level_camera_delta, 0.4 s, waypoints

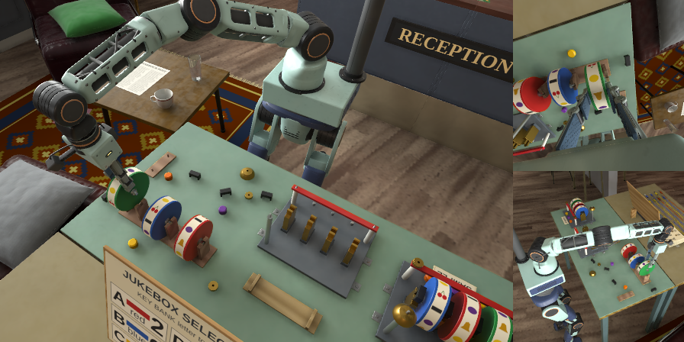R -308 689 542, 10 98 16, -84 0 54, 34. Base. Camera 855, 4 76 65, 100 -5 0

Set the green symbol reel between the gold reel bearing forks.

R524405496500499499466 B500500500
